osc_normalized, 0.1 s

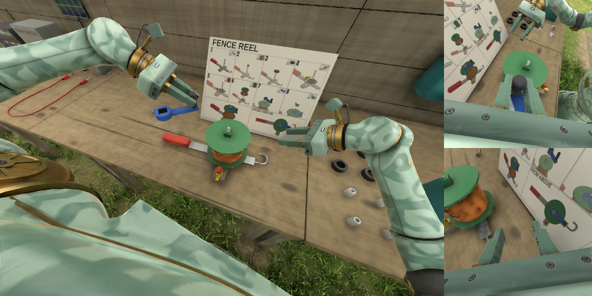R 540 -1 88, 16 80 -58, 98 -20 0, 48. L 431 270 209, 26 -78 -57, -95 -32 1, 20. Base. Camera 161 35 453, 53 28 -80, 47 -88 0

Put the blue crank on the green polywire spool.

[0.000, 0.000, 0.000, 0.000, 0.000, 0.000, 0.13, 0.017, -0.146, 0.021, 0.005, -0.003, -0.112, 0.99, 0.000, 0.000, 0.000]
